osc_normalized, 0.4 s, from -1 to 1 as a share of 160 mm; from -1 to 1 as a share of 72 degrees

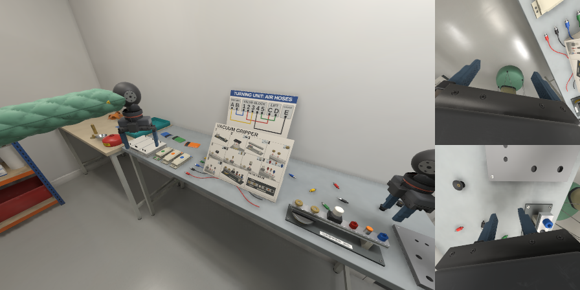R 372 -686 110, 0 0 -100, -88 47 0, 44. L 743 217 260, 0 0 -100, 0 -100 0, 110. Base. Camera 148 -17 571, 86 -14 -50, -16 -99 0

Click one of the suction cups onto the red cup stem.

[0.290, -0.505, -0.219, -0.004, 0.002, 0.056, 0.19, 0.003, -0.002, -0.002, 0.000, 0.000, 0.000, -1.00, 0.000, 0.000, 0.000]
